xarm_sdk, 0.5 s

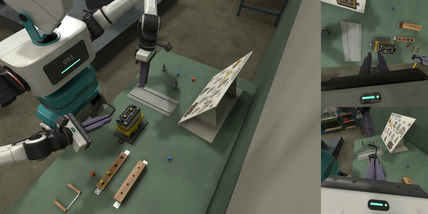R 378 -82 224, 14 89 -44, 93 -27 -26, 4. L 397 147 238, -3 -25 -97, 26 -94 24, 22. Base. Camera 781 -351 882, -31 52 -80, 86 52 1
right.set_servo_cartesian([378.5, -82.3, 224.4, -150.0, -59.2, 47.2])
right.set_gripper_position(29)
left.set_servo_cartesian([397.5, 146.6, 238.0, 166.3, 5.1, 14.2])
left.set_gripper_position(149)
base.move(0.0, 0.0, 0.0)

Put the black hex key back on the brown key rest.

right.set_servo_cartesian([369.7, -147.1, 180.7, -136.6, -22.1, 18.6])
right.set_gripper_position(0)
left.set_servo_cartesian([400.9, 262.2, 182.0, 171.0, 2.7, 9.4])
left.set_gripper_position(169)
base.move(-0.1, -0.1, 0.0)
